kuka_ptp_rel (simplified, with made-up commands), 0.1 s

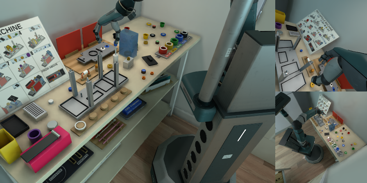R joints -74 11 98 34 0, 202 543 1047, 0 0 -100, 28 96 0, 55, tips 15 12 124, 24 82 125, 6 82 125. Torso joints 525. Base. Camera -599 580 1471, 73 -17 -66, -17 -98 7

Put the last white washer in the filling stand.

SET_base({forward 0.0, left 0.0, turn_left 2.12})
